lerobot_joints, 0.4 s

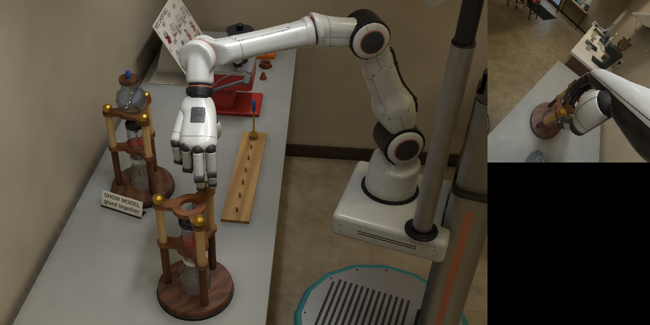R joints -34 16 82 11 90 -109, 447 427 349, -2 0 -100, -33 94 0, 40, tips 21 36 177, 34 97 178, 9 98 178, -14 57 94, -30 56 85. Torso joints 471. Base. Camera -103 1466 1244, 32 -74 -59, -92 -40 -1
{"j1.pos": -34.2, "j2.pos": 16.4, "j3.pos": 81.7, "j4.pos": 10.8, "j5.pos": 89.7, "j6.pos": -108.9, "grip.pos": 30, "thumb_x.pos": 21.5, "thumb_y.pos": 35.7, "thumb_z.pos": 176.6, "index_x.pos": 33.8, "index_y.pos": 97.4, "index_z.pos": 178.2, "middle_x.pos": 9.3, "middle_y.pos": 97.7, "middle_z.pos": 177.8, "ring_x.pos": -13.8, "ring_y.pos": 57.0, "ring_z.pos": 93.9, "little_x.pos": -30.3, "little_y.pos": 55.7, "little_z.pos": 84.7, "t1.pos": 471.0, "forward.pos": 0.0, "left.pos": 0.0, "turn_left.pos": 0.0}

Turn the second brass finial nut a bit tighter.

{"j1.pos": -40.4, "j2.pos": 26.8, "j3.pos": 63.2, "j4.pos": 4.2, "j5.pos": 104.2, "j6.pos": -117.2, "grip.pos": 30, "thumb_x.pos": 21.4, "thumb_y.pos": 35.3, "thumb_z.pos": 176.8, "index_x.pos": 33.9, "index_y.pos": 96.9, "index_z.pos": 178.2, "middle_x.pos": 9.3, "middle_y.pos": 97.6, "middle_z.pos": 178.0, "ring_x.pos": -14.8, "ring_y.pos": 57.1, "ring_z.pos": 94.1, "little_x.pos": -30.2, "little_y.pos": 55.6, "little_z.pos": 84.6, "t1.pos": 470.9, "forward.pos": 0.0, "left.pos": 0.1, "turn_left.pos": 0.0}
